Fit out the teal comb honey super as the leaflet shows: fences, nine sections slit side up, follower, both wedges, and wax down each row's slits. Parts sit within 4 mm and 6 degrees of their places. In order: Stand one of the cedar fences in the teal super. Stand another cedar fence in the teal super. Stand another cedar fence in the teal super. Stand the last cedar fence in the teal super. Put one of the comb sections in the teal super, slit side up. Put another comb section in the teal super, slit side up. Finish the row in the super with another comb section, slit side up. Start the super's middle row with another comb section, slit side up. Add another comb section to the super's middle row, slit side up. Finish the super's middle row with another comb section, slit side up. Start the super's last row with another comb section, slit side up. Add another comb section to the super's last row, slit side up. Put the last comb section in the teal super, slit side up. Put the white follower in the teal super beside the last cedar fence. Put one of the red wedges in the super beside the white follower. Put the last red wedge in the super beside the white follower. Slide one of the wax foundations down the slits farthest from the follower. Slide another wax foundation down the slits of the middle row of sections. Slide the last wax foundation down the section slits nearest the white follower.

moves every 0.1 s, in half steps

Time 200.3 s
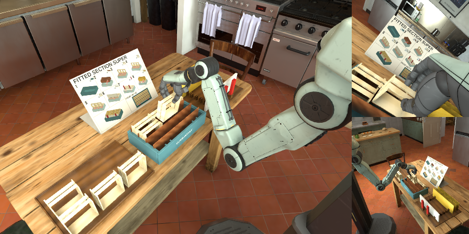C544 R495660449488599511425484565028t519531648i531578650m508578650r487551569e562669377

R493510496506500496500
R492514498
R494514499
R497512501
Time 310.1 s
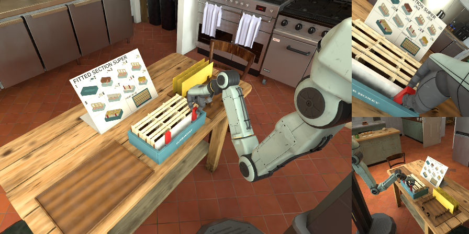C544 R526683454498600502428497569003t519540648i521571650m508554576r487551567e575674368

R500522500
R500514500
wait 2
Rt501507498i501494498
Rt500502499i500498499
Rt500499500i500501500
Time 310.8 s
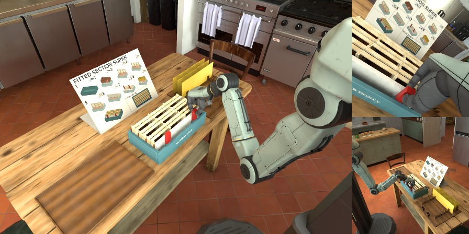C544 R526685454498600503428497569003t519540648i521571650m508554576r487551567e576674366

hold
Rt500499500i500501500
Rt500499500i500501500
Rt500497500i499503500
Rt500496500i499504500
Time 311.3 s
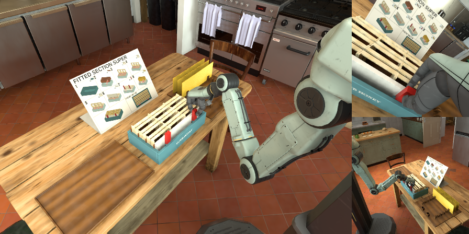C544 R526685454498600502428497569007t519538648i521573650m508554576r487551567e576674366

Rt500497500m500500502r500499503
Ri500503500m500498508r500499506
Rm500499505r500497508
Rm500499508r500498508
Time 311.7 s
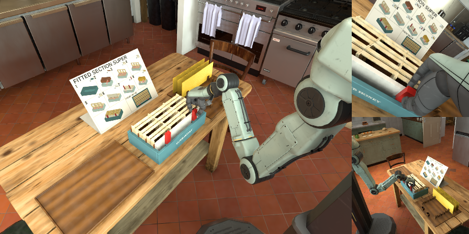C544 R526685454498600502428497569011t519535648i521578650m508553582r487549573e576674366

Rm500500506r500499506
Rm500500506
hold
R500498500m500500502r500500501
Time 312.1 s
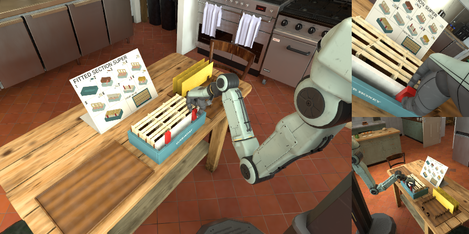C544 R526685454498600502428497569011t519535648i521578650m508553588r487548579e576674366

R500490500
R500478500
R500462500
R500452500
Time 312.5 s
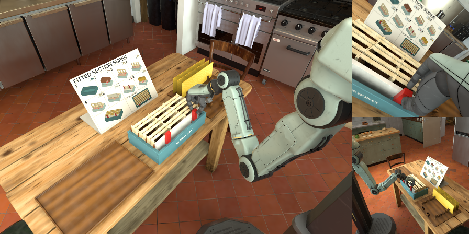C544 R526680454498600503428497569011t519535648i521578650m508552589r487548580e575674369

R500458500
R500472500
R500486500
hold
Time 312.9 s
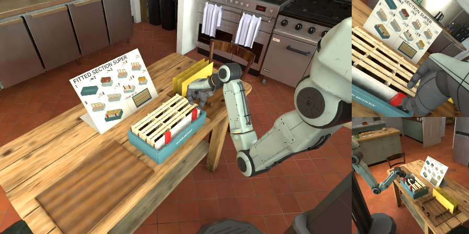C544 R526674454498600503428497569011t519535648i521578650m508552589r487548580e574672373

hold
hold
Rt500498501i500502501m500500501
Rt500489503i500514503m499501514
Rt500473503i502529503m498511537
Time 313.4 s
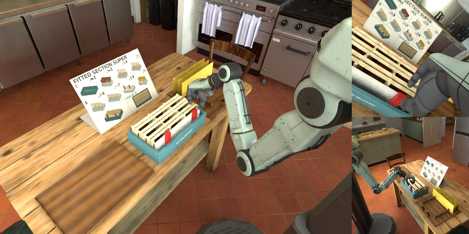C544 R526674454498600502428497569022t519528650i521587652m508552598r487548580e574672373

Rt501465500i506537499m497543554
Rt501465496i508531496m501564543
Rt501477496i508519496m502553521
Rm502530503
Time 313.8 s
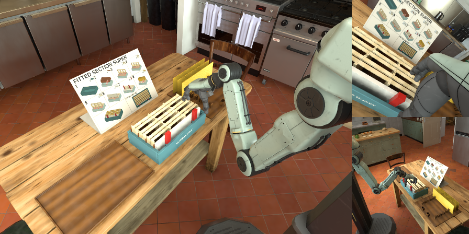C544 R526674454498600502428497569106t520491648i529623650m507611650r487548580e574672373

Rt500496499m501515500
hold
hold
hold
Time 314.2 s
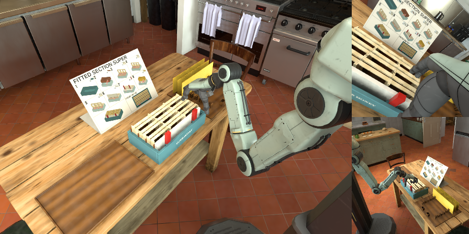C544 R526674454498600503428497569115t520487647i531625649m508625650r487548580e574672373

R501488507t500508501i500497501m500496500
R502478519t500512501i500493501m500492500
R504476545t500513501i500490501m500490500
R505482570t500511500i500490500m500489500
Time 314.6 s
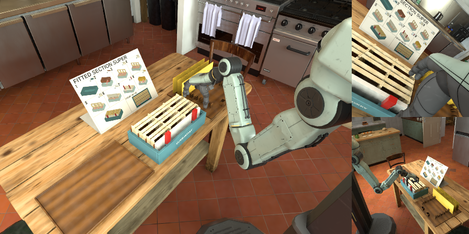C544 R526670461498600502428497569097t520500649i531616651m508616650r487548580e572670379

R506490590498498499500t499511500i500491499m500489500
R508496603t499511500i500490500m500489500
R509498606503498499500t500511500i500490500m500489500
R509498606503496499500t500511500i500489500m500489500
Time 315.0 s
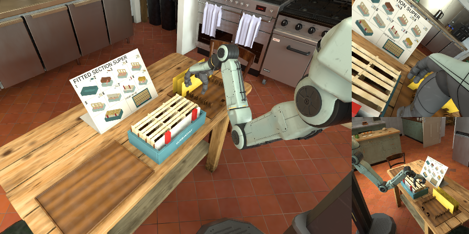C544 R528669483499600501427498568070t519514649i531603650m508602650r487548580e571662395

R508498605502496501500t500510500i500489500m500489500
R508498605502498501500t500509500i500489500m500489500
R508500603502498501500t500508500i500490500m500489500
R508500600502498501500t500508500i500489500m500489500
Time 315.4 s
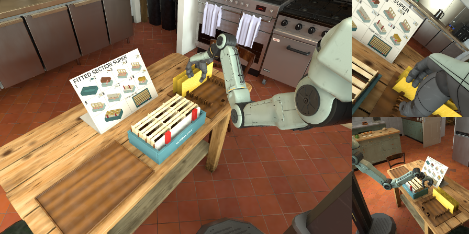C544 R530669506499600500425499566044t519525649i531589650m508588650r487548580e571651412

R508500594502498501500t500509500i500489500m500490500
R508498587504498500500t500509500i500489500m500490500
R506498581504498500500t500510500m500495500
R505500574t500503500i500494500m500495500
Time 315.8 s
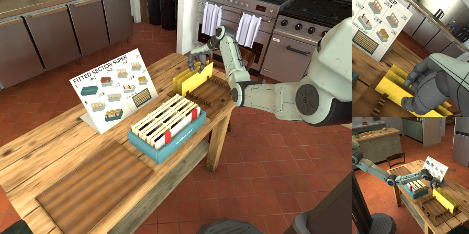C544 R531669523499600500424499565024t519534649i531578650m508578650r487548580e571636425

R505500565t500503500i500495500m500495500
R505500552i500498500m500499500
R502500539t501506499i500497499m500498499r500500498
R501500521t500502500i500499500m500499500r499500500
